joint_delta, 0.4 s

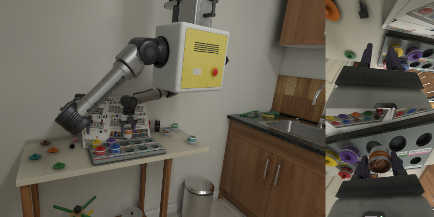R joints 55 -3 -101 90 55 -83 109, 316 137 104, -1 0 -100, -17 -99 0, 52. L joints 4 46 -19 108 44 -93 17, 389 369 111, 0 0 -100, -17 -99 0, 36. Torso joints 547. Base. Camera -695 699 537, 76 -61 -24, -61 -79 8

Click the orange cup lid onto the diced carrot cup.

R474463487424483533478496 L557535524332554558358500 B500500500
